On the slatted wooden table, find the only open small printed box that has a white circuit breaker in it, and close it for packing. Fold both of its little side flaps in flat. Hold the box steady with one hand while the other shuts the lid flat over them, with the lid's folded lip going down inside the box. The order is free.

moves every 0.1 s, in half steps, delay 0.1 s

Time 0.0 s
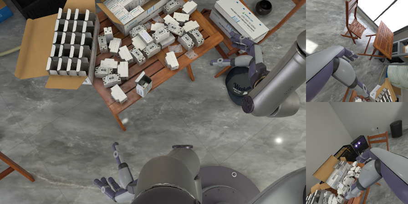C572 R559685353424544548558510581106t516488636i528615637m505616638r482616634 L474688262442541570536436568106t517512636i528385637m505384638r482384634

hold
Rt508504502i500504499m500501500
Rt541529501i502517492m500512499r500505499
Rt563562485i503527485m500527494r498516494
Rt553588463i504537472m500541482r497526488
Rt509593449i503525478m500538477r496535477
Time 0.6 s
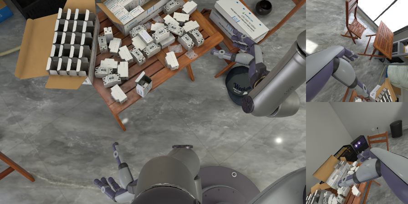C572 R559685353424544548558510581098t559516635i530632630m506629636r482623632 L474688262442541570536436568106t517512636i528385637m506384638r482384634

Rt483564462m500520486r497526480
Rt478532481i500504495m500508492r499511491
Rt488510495i500501500m500503498r500501499
Rt493498506i499492509m500481515r501487511
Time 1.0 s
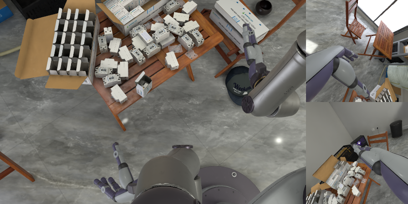C572 R559685353424544548558510581035t569609585i533657608m505665616r478657610 L474688262442541570536436568106t517512636i528385637m505384638r482384634

Rt490488514i498483516m500416526r506440525
Rt483481517i497475520m500373486r510390500
Rt477479515i498479515m500393450r509393464
Rt481490504i498486508m500450451r505436449
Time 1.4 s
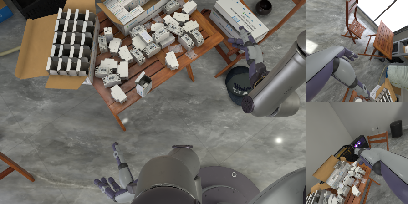C572 R559685353424544548558510581000t554600598i531640623m505580640r485590636 L474688262442541570536436568106t517512636i528385637m506384638r482384634

Rt490495501i499492504r501478461
Rt497497501m500497489
Rt500496501r500498491
Rt500497500
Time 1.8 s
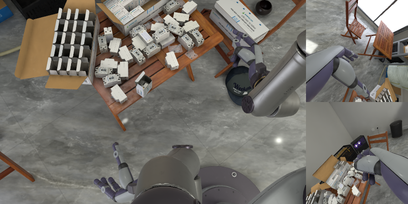C572 R559685353424544548558510581000t536589604i529625632m506529589r489526581 L474688262442541570536436568106t517512636i528385637m505384638r482384634

Lr501510502
Lr504541499
Lr506569479
Lr505567459
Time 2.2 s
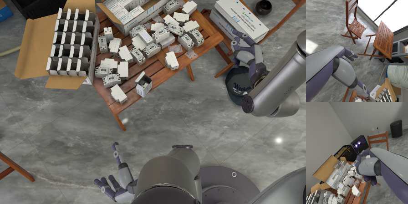C572 R559685353424544548558510581000t536586604i529625633m505528584r489525577 L474688262442541570536436568106t517512636i528385637m506384638r484400636

Lr503539464
hold
Lr500505490
Lr500503492
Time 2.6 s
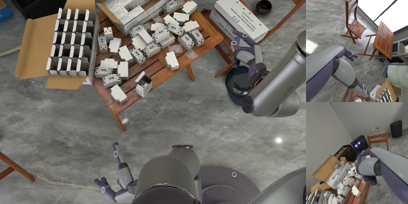C572 R559685353424544548558510581000t536586604i529625633m505528584r489525577 L474688262442541570536436568106t517512636i528385637m505384638r489466597

R496504501503494498500 L500504507499506503500t500494501i499506501m500506500
R489512502509486492500 L498508518497514507500t500489501i499511501m500512500
R482522502516478484500 L496514534493526512500t500488501i499512500m500512500r500500499
R473530503522468478500 L497520550491536516500t500488500i499510500m500512500
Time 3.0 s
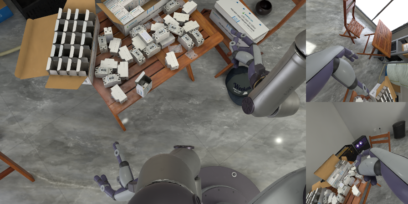C572 R557686353423545546554506584000t536586604i529625633m506528584r489525577 L474688264444541572541438567099t517506637i528392638m506391638r489469589

R467538505525460476500 L497526560492544520500t500489500i499510500m500512500
R466540506527456475500 L496528565492546520500t500489500i499511500m500512500
R463542506527456472500 L495530568490548521500t500496500i500501500m500502500r500500499
R460544505529456471500 L496530570490548521500t501483499i500507500m500507499r500501496
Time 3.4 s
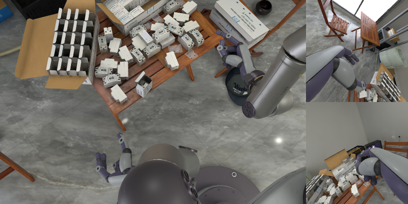C572 R550694353421552533528483595000t536586604i529624633m505528584r489525577 L474694277463540584567449554069t517491637i526406638m506406638r489469589

R460544505530456473500 L496532570490548521500t500497500i500503500m500502500r500501500
R462546504528456474500 L496532570490546521500t500492499i500506499m500507499r500500499
R460546505526456473500 L498534569490546521500t499505500i500500499m500499500r500499502
R461546507527456472500 L498536569490548521500m500499500
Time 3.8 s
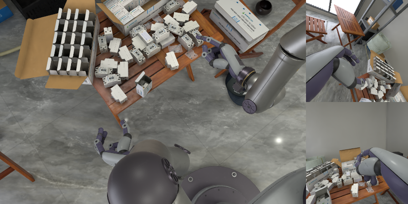C572 R542704354424563520491460591000t536586604i529624633m506528584r489525577 L475701293488543590589464529055t517483637i526411638m505411638r489470587

R463548506528456474500 L499538568490548521500i500499500
R464548504527456472500 L500538565490548521500t500502500
R464548504527456472500 L503540563490548521500
R466548503527456472500 L504542560490548521500
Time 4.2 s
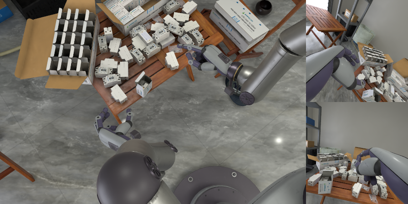C572 R534715354434574510454449573000t536586604i529624633m505528584r489525577 L476709307513549586598480497059t516486637i526410638m506411637r489469588

R470550506527456472500 L506544556490548521500
R473548506527456472500 L507544550490548521500
R478544503525460476500 L507542543491542518500
R482536502522468478500 L508536533491536516500
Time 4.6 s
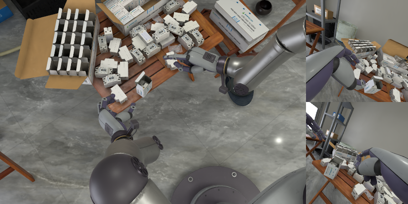C572 R527726355447585507425449542000t536586604i529624633m506528584r489525577 L479719319534559574593494463059t516486637i526410638m506410637r489469588

R489526502516476484500 L507526522493526512500
R491516501509484489500 L503518512497518509500
R497510502506492494500 L502510506
L499504503
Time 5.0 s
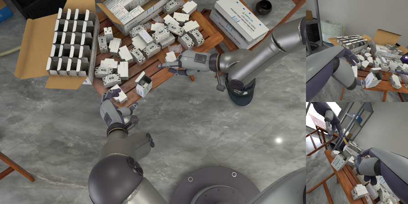C572 R525733355457590509413456520000t536586604i529624633m506528584r489525577 L481726324542565563583500444059t516486637i526410638m506410637r489469588

L501500502500502500500
L500500500
hold
hold
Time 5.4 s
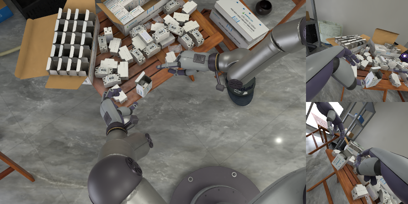C572 R524733355457590509412456518000t536586604i529624633m506528584r489525577 L481726324543566562582500443059t516486637i526410638m506410637r489469588

L506508508
R497502499 L515522519
R496504501 L527538533
R493506500 L533548543500502500500
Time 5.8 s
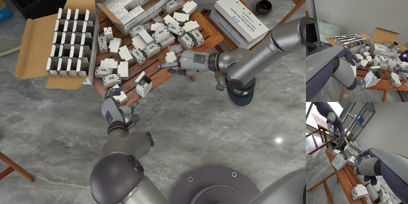C572 R524733355457590509412456519000t536586604i529624633m505528584r489525577 L482729326543566562582500443059t516486637i526410638m506410637r489469588

R492510498 L535550546
R489512498 L534550544
R487512499 L532544541
R487514499 L525536534
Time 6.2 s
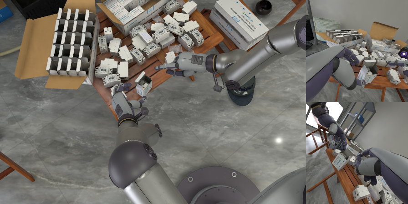C572 R522735355457590509412456518000t536586604i529624633m506528584r489525577 L490739336544566561581500442060t516486637i526410638m505410637r489469588

R486516497 L518528527
R484514498 L513520520t500499500
R487512499 L508512512t500493500i499506500m500506500
R487514499 L506508506t500488500i499512500m500511500
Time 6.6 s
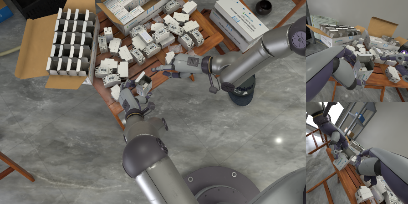C572 R519738355457590509412456518000t536586604i529624633m506528584r489525577 L494746342544566561581500442059t516486637i526410638m505410637r489469588

R491518497 L503504505t500488500i499512500m500512500
R494524494 Lt500490500i499511500m500512500
R493522490 Lt500501500i500499500m500499500
R490514485 Lt501497499i500500499m500499499r500501497
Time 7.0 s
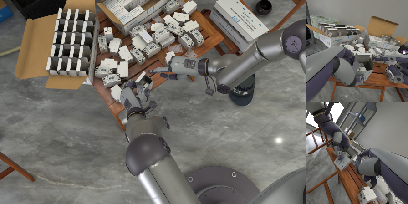C572 R517742354457590509412456518000t536586604i529624633m506528584r489525577 L495747343544566561581500442034t516474637i525423638m505423638r489469588

R486508483 Lt501490497i500503499m500502498r500502495
R487508480 Lt501484497i499509499m500509498
R489506483 Lt501487497i499509499r500501495
R491506487 Lr500501495
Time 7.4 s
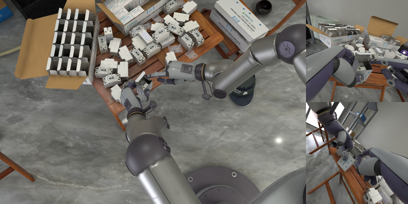C572 R515745350457590509412456519000t536586604i529624633m506528584r489525577 L495747343544566561581500442032t517472636i525423638m505423637r489471584

R493508490 Lt501487497i499508498r500501495
R494508494 Lm500507498r500501495
Lr500501495
R500502500 Lr500501495
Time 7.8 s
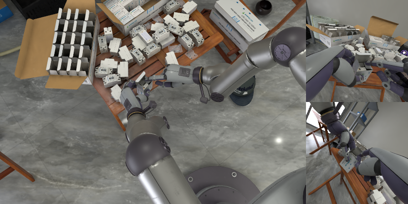C572 R513746348457590509412456519000t536586604i529624633m505528584r489525577 L495747343544566561581500442031t517472636i525424638m505424637r489472578

Lt501486497r500500495
hold
hold
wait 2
R500504500
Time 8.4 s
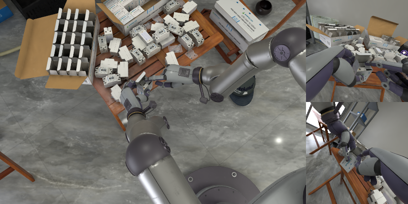C572 R513747348457590509412456519000t536586604i529625633m505528584r489525577 L495747343544566561581500442031t517472636i525425638m506424637r489472571

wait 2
R500502500
Ri500499500
hold
Ri500498501
hold
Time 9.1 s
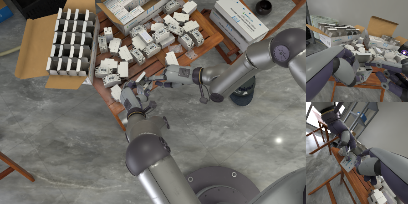C572 R513747348457590509412456518000t536586604i530625632m506528584r489525577 L495747343544566561581500442031t517472637i525425638m506424637r489472571

Ri500497501
hold
R502500499
R504490495
R505476489i500497501
R497468481500498500500i500499501
R488468474i500501500
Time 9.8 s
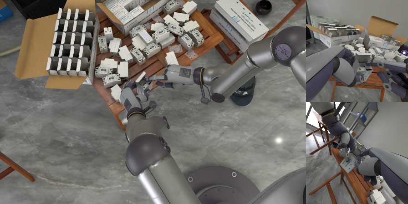C572 R514745347457590509412456519000t536586604i529623633m505528584r489525577 L495747343544566561581500442032t517473637i525425638m506424637r489472571

R480476470
R476486468
R477496469
R481506474
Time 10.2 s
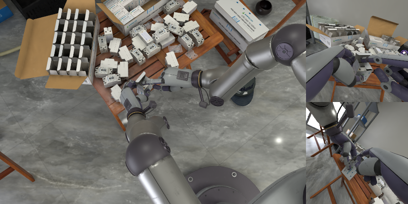C572 R510739341457590509412456518000t536586604i529623633m506528584r489525577 L495747343544566561581500442032t517473637i525425638m505424637r489472571

R487516484
R492522496
R502522506
R509518513
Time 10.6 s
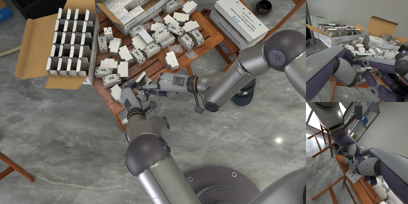C572 R507742337457590509412456518000t536586604i529624633m506528584r489525577 L495747343544566561581500442032t517473637i525425638m505424637r489472571

R513512516
R511510517
R510508515
R508508512
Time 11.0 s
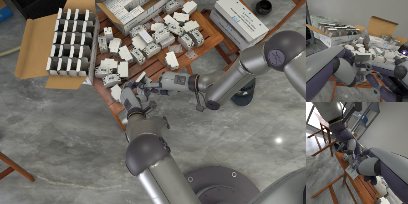C572 R509745340457590509412456518000t536586604i529624633m506528584r489525577 L495747343544566561581500442032t517473637i525425638m505424637r489472571

R504506507
R502504503
R501500502
R502496503
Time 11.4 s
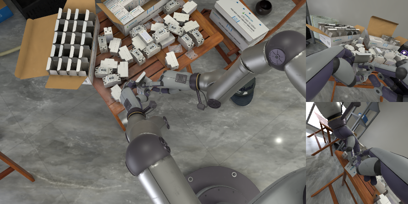C572 R510747342457590509412456518000t536586604i529624633m505528584r489525577 L495747343544566561581500442032t517473637i525425638m506424637r489472571

R505482504
R506466506
R506458508
R503460512
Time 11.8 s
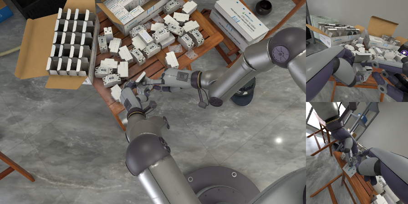C572 R511743343457590509412456518000t536586604i529624633m506528584r489525577 L495747343544566561581500442032t517473637i525425638m505424637r489472571

R497470517
R492480520
R492492517
R495502511
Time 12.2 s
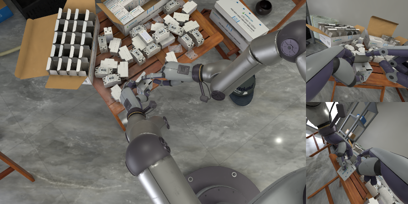C572 R511736346457590509412456518000t536586604i529624633m506528584r489525577 L495747343544566561581500442032t517473637i525425638m506424637r489472571

R497508507
R498510504
R498508501
R500504500
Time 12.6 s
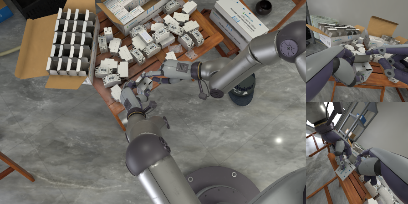C572 R510737348457590509412456518000t536586604i529624633m505528584r489525577 L495747343544566561581500442032t517473637i525425638m505424637r489472571

hold
R500502500
hold
hold
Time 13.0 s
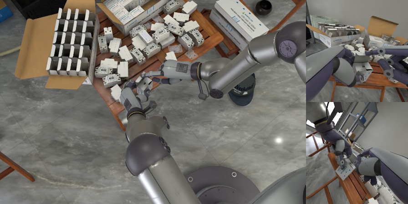C572 R510738348457590509412456518000t536586604i529624633m506528584r489525577 L495747343544566561581500442032t517473637i525425638m505424637r489472571

hold
hold
Ri500501500
hold
hold
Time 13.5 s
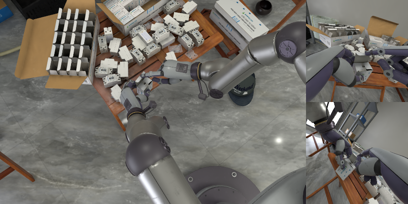C572 R510738348457590509412456518000t536586604i529625633m505528584r489525577 L495747343544566561581500442032t517473637i525425638m506424637r489472571

Ri500499500
hold
hold
hold
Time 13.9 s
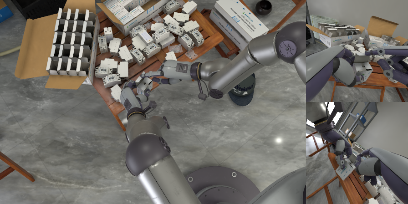C572 R510738348457590509412456518000t536586604i529624633m505528584r489525577 L495747343544566561581500442032t517473637i525425638m506424637r489472571

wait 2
R500498500
R500490500
R493486504
R482490512
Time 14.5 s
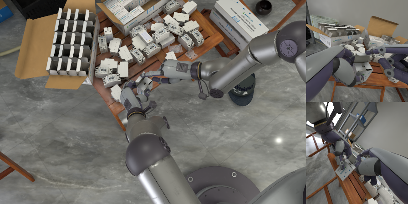C572 R510736348457590509412456518000t536586604i529624633m505528584r489525577 L495747343544566561581500442032t517473637i525425638m505424637r489472571

R475498517
R477506516
R482516512
R490524507
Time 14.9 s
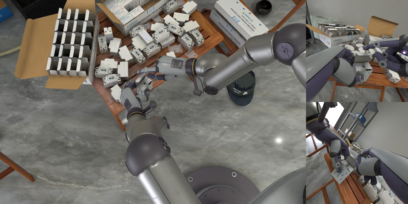C572 R505737351457590509412456518000t536586604i529624633m506528584r489525577 L495747343544566561581500442032t517473637i525425638m506424637r489472571

R504524499
R515518490
R522510486
R523502484
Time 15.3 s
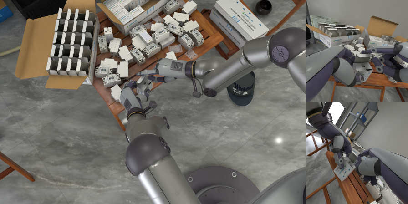C572 R506741350457590509412456518000t536586604i529624633m505528584r489525577 L495747343544566561581500442032t517473637i525425638m505424637r489472571

R523500484
R519504485
R516508487
R515510490
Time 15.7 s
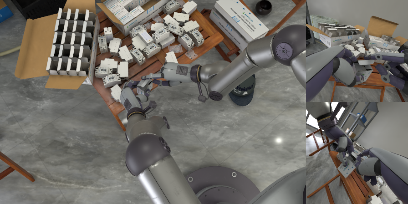C572 R511742347457590509412456518000t536586604i529624633m505528584r489525577 L495747343544566561581500442032t517473637i525425638m506424637r489472571

R512512492
R508512494
R507510496
R505508497
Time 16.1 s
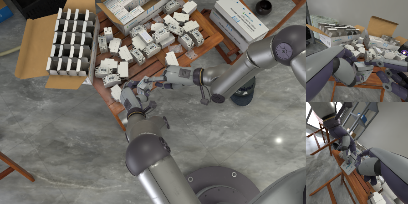C572 R513744346457590509412456518000t536586604i529624633m506528584r489525577 L495747343544566561581500442032t517473637i525425638m506424637r489472571

R503506498
hold
hold
hold
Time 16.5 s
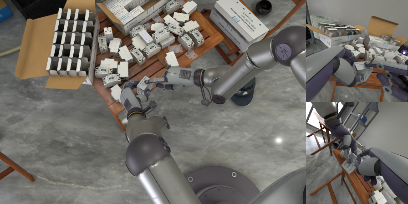C572 R514745345457590509412456518000t536586604i529624633m505528584r489525577 L495747343544566561581500442032t517473637i525425638m505424637r489472571

R502504499
R502506499
R501508497
R501508497
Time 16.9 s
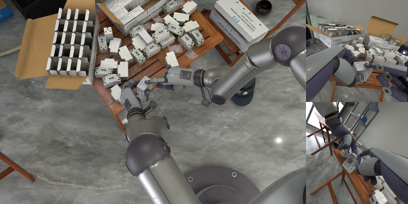C572 R514746345457590509412456518000t536586604i529624633m505528584r489525577 L495747343544566561581500442032t517473637i525425638m505424637r489472571

R501506497
hold
R500502500
R500502500
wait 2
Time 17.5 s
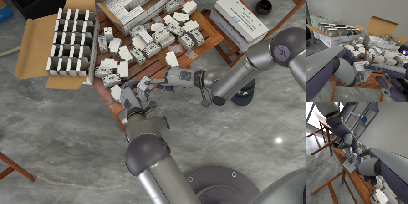C572 R514747345457590509412456518000t536586604i530625632m505528584r489525577 L495747343544566561581500442032t517473637i525425638m505424637r489472571

R500492500i500498501 Lt501493499i500504500m500504499
R503480501 Lt501500500i500499500m500499500
R509468503 Lt500501500
R514462507 L499500498t500501500i500498500m500498500
R524456511i500501500 L494492492t500502500i500498500m500498500
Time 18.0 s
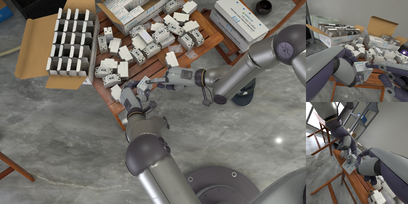C572 R515743345457590509412456518000t536586604i529623633m506528584r489525577 L495747343544566561581500442034t517474637i525423638m505423638r489472571

R532450515 L490484485t500503500i500497500m500497500
R541450518 L481468474t500508500i501492500m500492500r500500507
R545454521 L474456464t500510500i501490500m500490500r500499510
R545462521 L469444461r500498510
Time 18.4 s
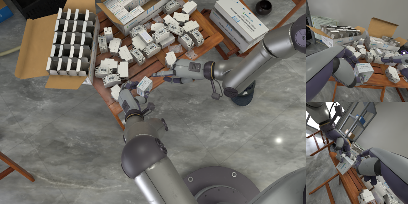C572 R522733348457590509412456518000t536586604i529624633m505528584r489525577 L493743340544566561581500442043t517478637i525419638m505419638r489472573

R540468517 L471440459r500498509
R532476512 L473440463r500498507
R523484509 L476446468
R514490507 L486462478
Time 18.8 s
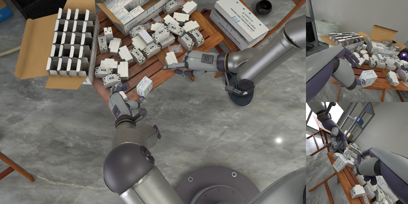C572 R530725351457590509412456518000t536586604i529624633m506528584r489525577 L486730331543566562582500442058t517485637i526411638m506411638r489470586

R508494504 L491474487r500500501
L496488493r500500501
hold
hold
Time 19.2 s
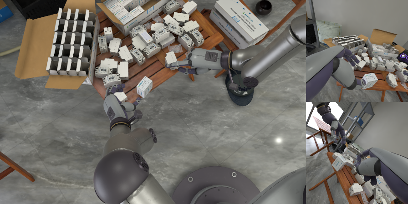C572 R533724352457590509412456518000t536586604i529624633m505528584r489525577 L484724328544566562581500442058t517486637i526411638m505411638r489470588

hold
hold
hold
hold
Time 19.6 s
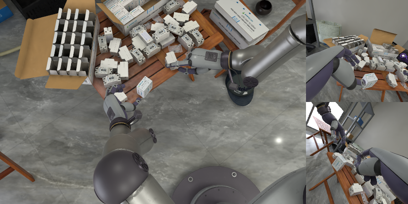C572 R532724352457590509412456518000t536586604i529624633m505528584r489525577 L484724328544566561581500442058t517486637i526411638m506411638r489470588

hold
hold
hold
hold
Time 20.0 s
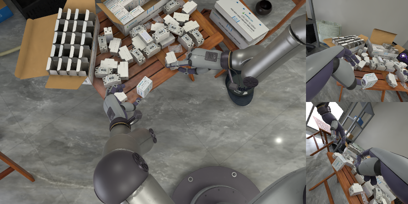C572 R532724352457590509412456518000t536586604i529624633m506528584r489525577 L484724328544566561581500442058t517486637i526411638m506411638r489470588

done
